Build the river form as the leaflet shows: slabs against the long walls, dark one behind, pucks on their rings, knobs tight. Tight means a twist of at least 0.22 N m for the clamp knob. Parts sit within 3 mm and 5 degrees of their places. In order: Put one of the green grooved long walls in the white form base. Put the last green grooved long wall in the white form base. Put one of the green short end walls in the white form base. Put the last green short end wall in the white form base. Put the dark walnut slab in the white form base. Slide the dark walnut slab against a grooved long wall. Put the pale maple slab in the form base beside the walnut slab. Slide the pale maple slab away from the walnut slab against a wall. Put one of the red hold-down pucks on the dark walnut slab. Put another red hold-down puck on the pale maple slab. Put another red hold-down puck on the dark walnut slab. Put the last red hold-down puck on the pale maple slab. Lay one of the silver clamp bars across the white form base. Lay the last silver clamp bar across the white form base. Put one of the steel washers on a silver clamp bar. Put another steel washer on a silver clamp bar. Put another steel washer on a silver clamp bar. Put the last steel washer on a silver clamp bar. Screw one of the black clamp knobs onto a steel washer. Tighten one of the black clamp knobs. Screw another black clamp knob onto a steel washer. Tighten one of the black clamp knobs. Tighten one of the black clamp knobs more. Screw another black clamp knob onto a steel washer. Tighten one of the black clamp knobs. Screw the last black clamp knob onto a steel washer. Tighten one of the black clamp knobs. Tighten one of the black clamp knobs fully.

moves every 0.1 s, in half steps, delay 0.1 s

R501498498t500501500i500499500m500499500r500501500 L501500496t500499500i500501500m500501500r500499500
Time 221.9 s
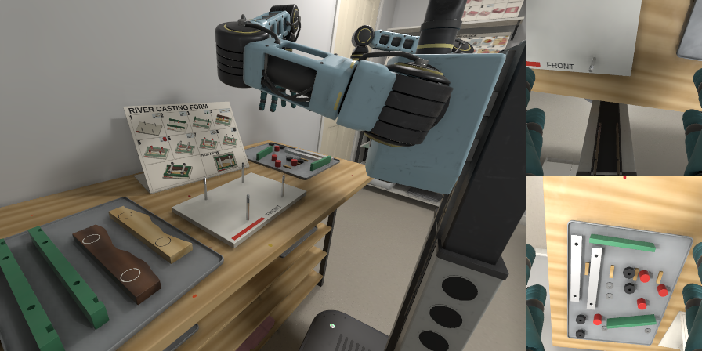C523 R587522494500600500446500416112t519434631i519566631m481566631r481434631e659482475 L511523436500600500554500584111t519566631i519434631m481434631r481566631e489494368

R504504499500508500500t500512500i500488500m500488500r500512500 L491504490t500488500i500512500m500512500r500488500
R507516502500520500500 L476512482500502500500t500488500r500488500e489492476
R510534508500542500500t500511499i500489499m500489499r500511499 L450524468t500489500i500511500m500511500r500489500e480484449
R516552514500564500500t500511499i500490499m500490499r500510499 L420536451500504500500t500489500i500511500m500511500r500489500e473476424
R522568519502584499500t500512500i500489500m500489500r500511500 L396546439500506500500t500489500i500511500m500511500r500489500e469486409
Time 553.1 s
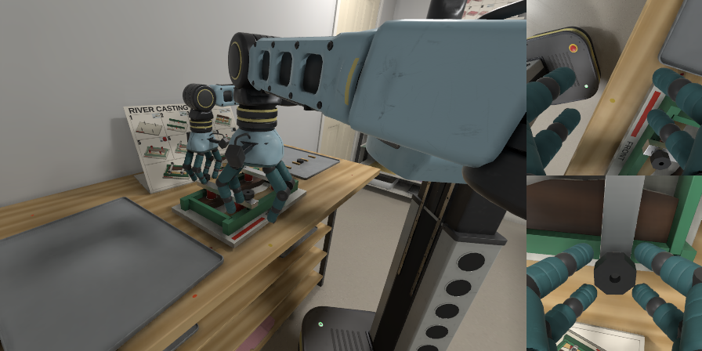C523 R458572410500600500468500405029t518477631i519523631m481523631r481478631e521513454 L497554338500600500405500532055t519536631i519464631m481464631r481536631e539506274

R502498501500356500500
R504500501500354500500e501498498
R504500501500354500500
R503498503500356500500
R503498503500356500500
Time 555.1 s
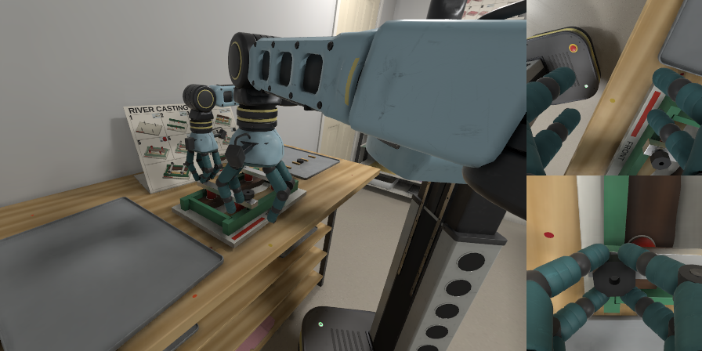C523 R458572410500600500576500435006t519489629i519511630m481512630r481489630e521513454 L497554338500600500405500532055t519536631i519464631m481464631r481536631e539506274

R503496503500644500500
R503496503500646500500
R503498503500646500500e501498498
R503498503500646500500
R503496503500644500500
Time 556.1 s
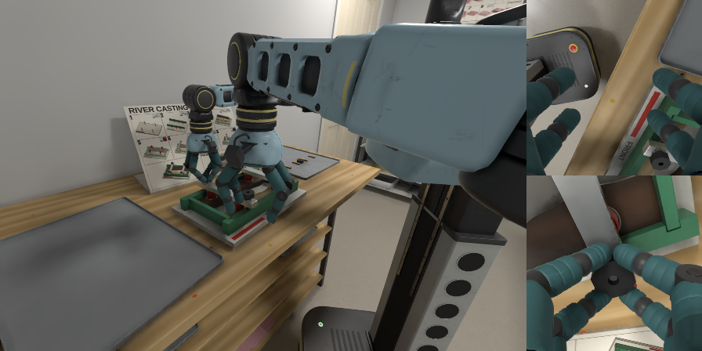C523 R458573410500600500411500455000t519491628i519507629m481511630r481491629e521512454 L497554338500600500405500532055t519536631i519464631m481464631r481536631e539506274

R503496503500646500500i500490495m500486494r500511495
R503496503498640501500t499506498i500491496m500487495r500510496
R503496503498604501500i500493497m500489496r500508497
Rt500504499i500495498m500491497r500506498
Rt500503500i500497499m500493498r500503499
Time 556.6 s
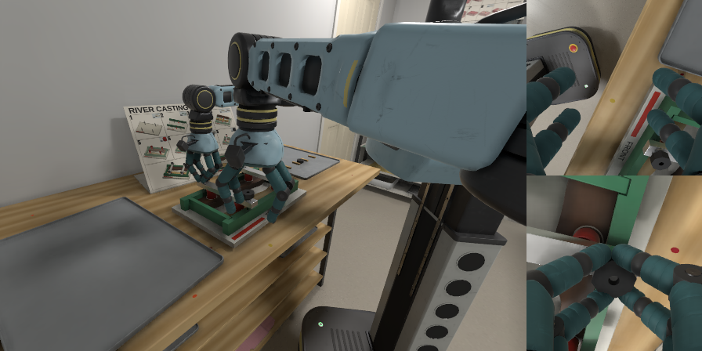C523 R458573410500600500410500544000t519490629i519506629m481511630r481492629e521513454 L497554338500600500405500532055t519536631i519464631m481464631r481536631e539506274

R503496503500510500500t500502500i500499499m500495498r500502499
Rt499501500i500501500m500496499r500501500
Rt499500500i500502500m500498499r500500501
R505498503500506500500i500503501m500499500r500499501
R503498503500524500500t500499500e501496496
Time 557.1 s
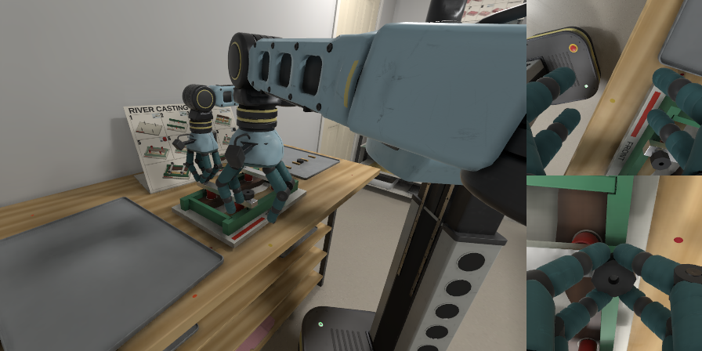C523 R458572410500600500416500554002t519490630i519508629m481511630r481491630e521513454 L497554338500600500405500532055t519536631i519464631m481464631r481536631e539506274

R503498503500540500500i500503501m500499500r500498500
R503498503500538500500m500499500
hold
Ri500504501r500497501
Rt499500501
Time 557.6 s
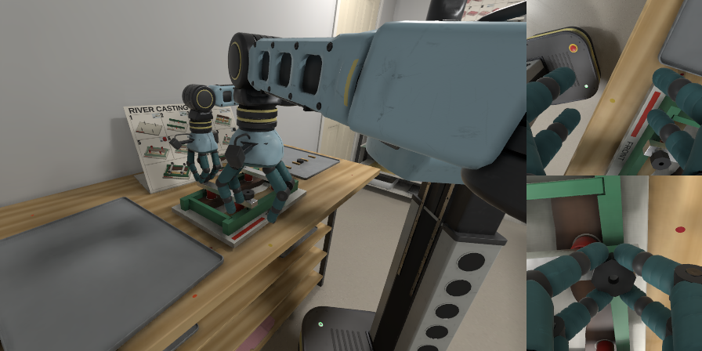C523 R458572410500600500426500567003t519488630i519508629m481512631r481492630e521513454 L497554338500600500405500532055t519536631i519464631m481464631r481536631e539506274

Rm500500499
hold
R505498503501512502500
R503498503501528502500m500499500
R503498503500536500500
Rm500499500r500496501
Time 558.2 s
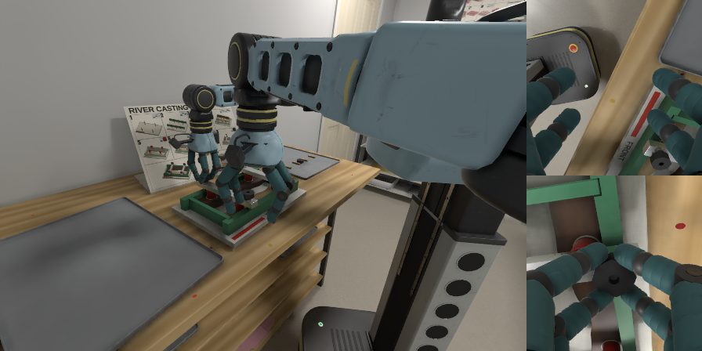C523 R458572410500600500432500574003t519488631i519507629m481513631r481493629e521513454 L497554338500600500405500532055t519536631i519464631m481464631r481536631e539506274

Ri500503502
hold
hold
hold
R504498501500514500500
R504498501500520500500
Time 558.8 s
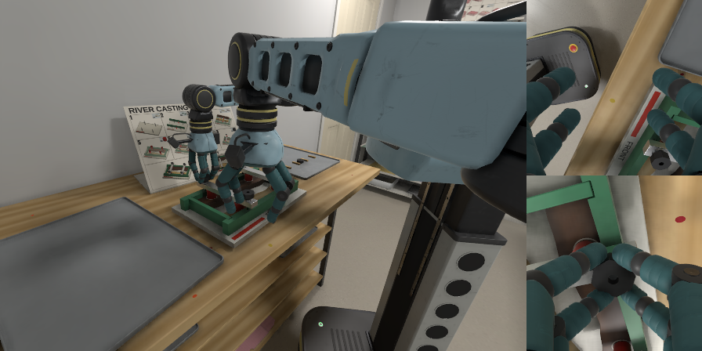C523 R458572410500600500437500578003t519487631i519507630m481513631r481492629e521513454 L497554338500600500405500532055t519536631i519464631m481464631r481536631e539506274

R504498501500520500500
Ri500505501
Rt500502499i500503501m500498500
hold
R503498503500506500500
hold
R503498503500510500500
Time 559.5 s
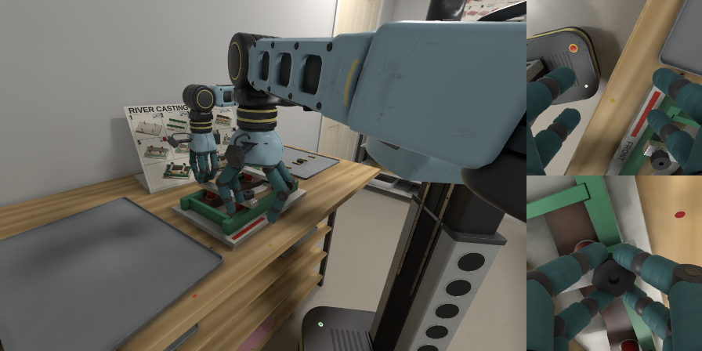C523 R458572410500600500442500581003t519488631i519507629m481512631r481492629e521513454 L497554338500600500405500532055t519536631i519464631m481464631r481536631e539506274

R502498501500518500500
R504498501500520500500
hold
hold
hold
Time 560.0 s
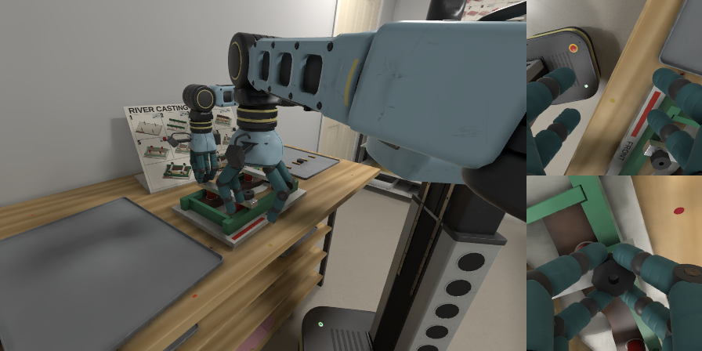C523 R458572410500600500447500585003t519488631i519507630m481512631r481492629e521513454 L497554338500600500405500532055t519536631i519464631m481464631r481536631e539506274

hold
R503498503500518500500
R503498503500526500500
R503498503500526500500
hold
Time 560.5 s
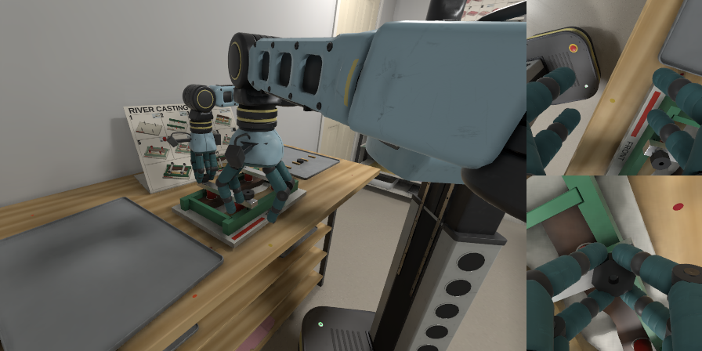C523 R458572410500600500453500588003t519488631i519507630m481512631r481492629e521513454 L497554338500600500405500532055t519536631i519464631m481464631r481536631e539506274

R504498501500512500500
hold
hold
hold
R502498501500516500500e500496494
R502498501500526500500
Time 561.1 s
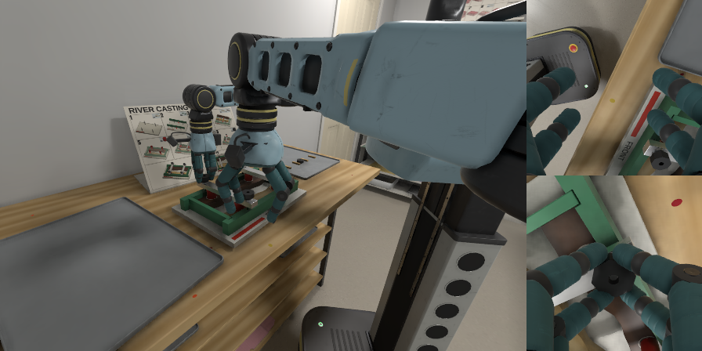C523 R458572410500600500457500590003t519488631i519507630m481512631r481492629e521513454 L497554338500600500405500532055t519536631i519464631m481464631r481536631e539506274

R502498501500526500500
hold
hold
hold
hold
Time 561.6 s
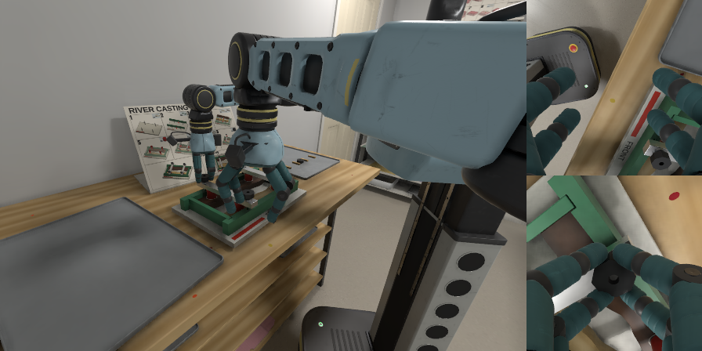C523 R458572410500600500467500594003t519488631i519507630m481512631r481492629e521513454 L497554338500600500405500532055t519536631i519464631m481464631r481536631e539506274

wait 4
R502496501500514500500
R502496501500520500500
R502496499500520500500
hold
hold
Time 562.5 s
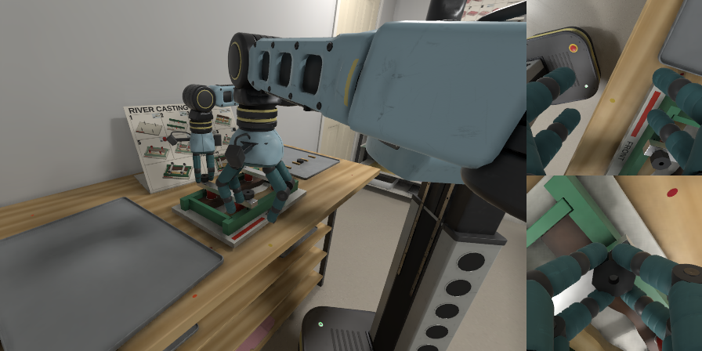C523 R458572410500600500472500596003t519487631i519506629m481512631r481493629e521513454 L497554338500600500405500532055t519536631i519464631m481464631r481536631e539506274

hold
hold
R502496501498514501500
R502496501498522501500
hold
R502496501500516500500
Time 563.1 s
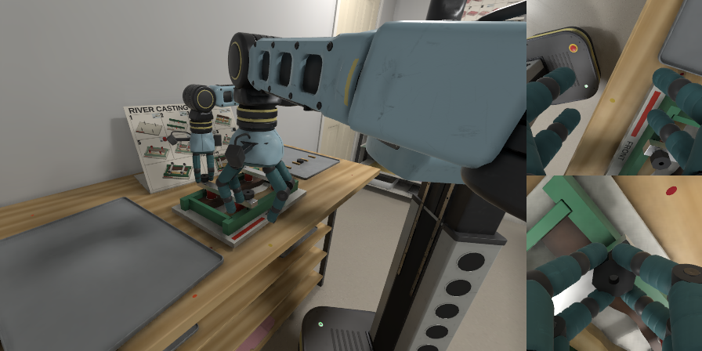C523 R458572410500600500477500597002t519487631i519506629m481512631r481493629e521513454 L497554338500600500405500532055t519536631i519464631m481464631r481536631e539506274

hold
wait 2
Rt500501500i500505502m500500499r500494502
Rt500496500i500510502m500504500r500490502
Rt500492500i500515502m500508500r500486502
Rt500491500i500517502m500509500r500484502
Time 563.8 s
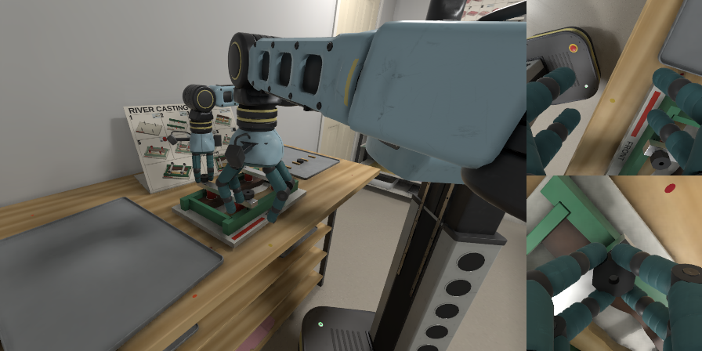C523 R458573410500600500478500598005t519485631i519506629m481514631r481493629e521513454 L497554338500600500405500532055t519536631i519464631m481464631r481536631e539506274

Ri500519503r500481503
R502494501i500522503r500478503
Ri500525504r500475504
Ri500529504r500472504
Ri500532505r500469505
Ri500535505r500466505
Ri500538504r500463504
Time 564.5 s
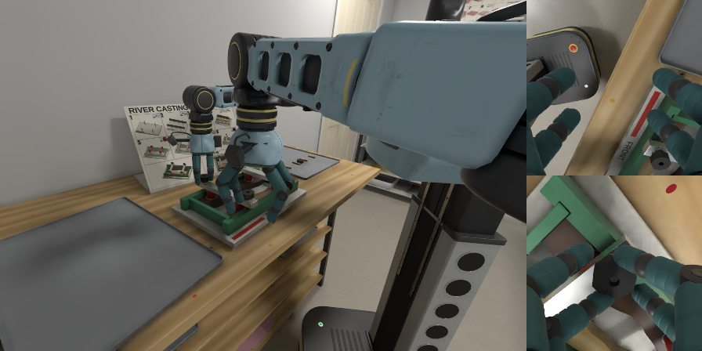C523 R458573410500600500478500598014t519478631i519508627m481522631r481492627e521513454 L497554338500600500405500532055t519536631i519464631m481464631r481536631e539506274

Ri500540504r500460504
Ri500502500r500493501
Ri500485500r500513500
Ri500482500r500518500
Ri500488499r500513499
